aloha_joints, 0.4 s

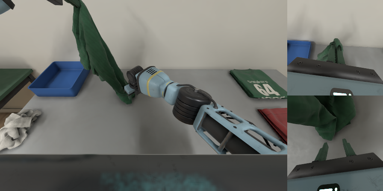R joints 81 -13 -82 30 68 -67 5, 588 69 80, 18 14 -97, 63 -78 0, 47. L joints 118 42 -82 77 -106 62 -151, 677 276 543, 82 -15 -55, -17 -98 0, 4. Torso joints 507. Base. Head 0 49. Camera 105 1 630, 66 0 -75, 0 -100 0
[2.068, 0.741, -1.438, 1.350, -1.859, 1.078, -2.633, 0.04, 1.407, -0.228, -1.431, 0.528, 1.190, -1.164, 0.096, 0.43, 0.507, 0.000, 0.000, 0.000, 0.001, 0.849]

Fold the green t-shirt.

[2.060, 0.751, -1.437, 1.347, -1.856, 1.070, -2.647, 0.05, 1.402, -0.287, -1.419, 0.409, 1.198, -1.123, 0.009, 0.43, 0.507, 0.000, 0.000, -0.001, 0.001, 0.849]
